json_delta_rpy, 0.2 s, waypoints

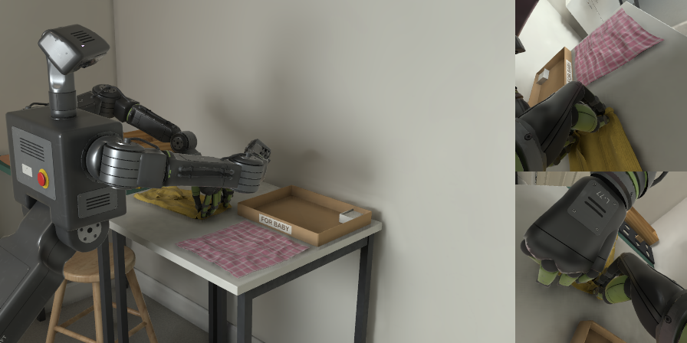R 541 2 24, -3 10 -100, -10 99 10, 1, tips 14 35 125, 21 50 125, 4 52 126, -12 47 122, -28 49 109. L 443 -22 21, 0 7 -100, -12 99 7, 1, tips 15 -35 125, 21 -51 126, 5 -52 126, -13 -48 122, -27 -49 110. Base. Camera -737 -1421 753, 67 67 -31, 71 -71 2

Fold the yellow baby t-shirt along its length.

{"right": {"position": {"x": -0.3, "y": 1.4, "z": 10.8}, "rotation": {"roll": -1.0, "pitch": -0.2, "yaw": 0.0}, "grip": 0.00, "thumb": {"thumb_x": 3.6, "thumb_y": 26.5, "thumb_z": -10.0}, "index": {"index_x": -0.7, "index_y": -13.3, "index_z": -5.2}, "middle": {"middle_x": 1.1, "middle_y": -6.4, "middle_z": -3.7}, "ring": {"ring_x": 0.1, "ring_y": 0.0, "ring_z": -0.2}, "little": {"little_x": 0.2, "little_y": -0.1, "little_z": 0.0}}, "left": {"position": {"x": -0.3, "y": 1.4, "z": 10.9}, "rotation": {"roll": -1.0, "pitch": -0.2, "yaw": 0.0}, "grip": 0.00, "thumb": {"thumb_x": 2.9, "thumb_y": -25.6, "thumb_z": -10.3}, "index": {"index_x": -2.0, "index_y": 14.0, "index_z": -6.3}, "middle": {"middle_x": 0.2, "middle_y": 7.3, "middle_z": -3.8}, "ring": {"ring_x": 0.1, "ring_y": 0.2, "ring_z": -0.2}, "little": {"little_x": -0.3, "little_y": -0.4, "little_z": 0.0}}}
